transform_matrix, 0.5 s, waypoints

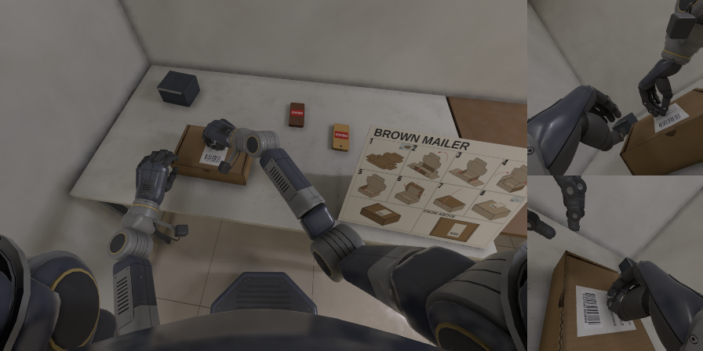R 550 170 87, 25 35 -90, 53 73 43, 1, tips 16 40 123, 21 56 125, 4 56 125, -13 58 122, -28 60 109. L 441 252 140, 82 -9 -57, -57 7 -82, 19, tips 15 -30 124, 20 -63 126, 4 -63 125, -12 -64 121, -28 -66 110. Base. Head 0 60. Camera 98 1 681, 50 0 -87, 1 -100 0
right matrix: -0.807 0.534 0.253 0.550 0.591 0.729 0.346 0.170 0.001 0.429 -0.904 0.087; gripper: 0.001; thumb: 0.016 0.040 0.123; index: 0.021 0.056 0.125; middle: 0.004 0.056 0.125; ring: -0.013 0.058 0.122; little: -0.028 0.060 0.109
left matrix: -0.113 -0.568 0.815 0.441 -0.994 0.067 -0.091 0.252 -0.003 -0.820 -0.572 0.140; gripper: 0.019; thumb: 0.015 -0.030 0.124; index: 0.020 -0.063 0.126; middle: 0.004 -0.063 0.125; ring: -0.012 -0.064 0.121; little: -0.028 -0.066 0.110
base: 0.000 0.000 0.000
head: 0.008 1.050

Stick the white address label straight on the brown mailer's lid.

right matrix: -0.813 0.528 0.246 0.548 0.582 0.735 0.347 0.172 0.002 0.426 -0.905 0.103; gripper: 0.007; thumb: 0.015 0.035 0.125; index: 0.021 0.057 0.125; middle: 0.004 0.057 0.125
left matrix: -0.113 -0.569 0.815 0.441 -0.994 0.067 -0.091 0.253 -0.003 -0.820 -0.573 0.139; thumb: 0.015 -0.029 0.124; middle: 0.004 -0.063 0.126; little: -0.028 -0.067 0.110
base: 0.000 0.001 0.000
head: 0.010 1.050
